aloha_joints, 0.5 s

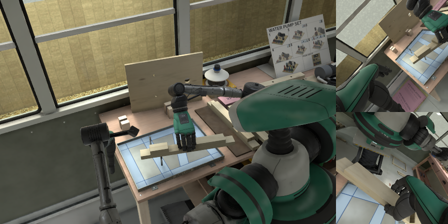R joints 96 17 -73 81 121 -102 -78, 423 26 110, -2 -2 -100, -87 49 1, 32, tips 16 24 124, 21 71 125, 3 71 125, -12 70 122, -27 69 109. L joints 113 85 -71 108 104 -82 -5, 468 341 227, 0 1 -100, -85 53 0, 96, tips 15 12 123, 21 -106 124, 4 -106 125, -13 -107 122, -28 -104 102. Torso joints 187. Base. Camera -221 646 950, 62 -50 -60, -66 -75 -6
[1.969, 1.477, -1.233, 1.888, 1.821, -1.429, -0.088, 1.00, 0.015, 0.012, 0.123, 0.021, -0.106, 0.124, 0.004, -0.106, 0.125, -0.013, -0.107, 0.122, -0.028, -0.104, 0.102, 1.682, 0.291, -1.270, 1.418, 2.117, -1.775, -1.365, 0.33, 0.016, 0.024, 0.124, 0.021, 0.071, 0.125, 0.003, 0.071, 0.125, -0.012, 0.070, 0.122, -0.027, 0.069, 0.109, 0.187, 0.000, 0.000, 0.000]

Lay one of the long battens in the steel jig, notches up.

[1.966, 1.480, -1.235, 1.890, 1.822, -1.425, -0.088, 1.00, 0.015, 0.012, 0.123, 0.021, -0.106, 0.124, 0.004, -0.106, 0.125, -0.013, -0.107, 0.122, -0.028, -0.104, 0.102, 1.676, 0.107, -1.409, 1.263, 2.084, -1.784, -1.608, 0.18, 0.014, 0.057, 0.111, 0.020, 0.051, 0.120, 0.004, 0.062, 0.122, -0.012, 0.066, 0.121, -0.027, 0.068, 0.109, 0.188, 0.000, 0.000, 0.000]
